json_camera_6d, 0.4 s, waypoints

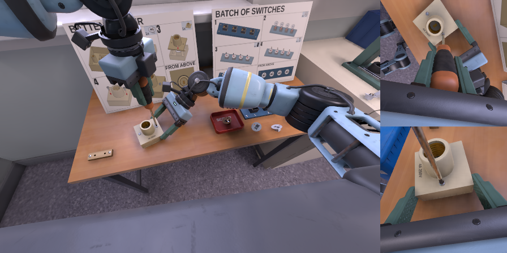R -114 -1 477, -71 66 26, -50 -72 48, 86. L -119 -82 347, 1 55 84, 36 -78 51, 29. Camera 427, 0 -54 -84
{"right": {"position": [-0.114, -0.001, 0.477], "rotation": [-0.497, -0.209, -0.842, -0.500, -0.724, 0.475], "gripper": 0.086}, "left": {"position": [-0.119, -0.082, 0.347], "rotation": [-0.932, -0.301, 0.204, 0.364, -0.780, 0.510], "gripper": 0.029}}

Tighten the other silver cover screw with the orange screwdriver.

{"right": {"position": [-0.114, -0.001, 0.477], "rotation": [-0.496, -0.211, -0.843, -0.500, -0.724, 0.475], "gripper": 0.077}, "left": {"position": [-0.120, -0.077, 0.351], "rotation": [-0.584, -0.680, 0.443, 0.811, -0.492, 0.316], "gripper": 0.001}}
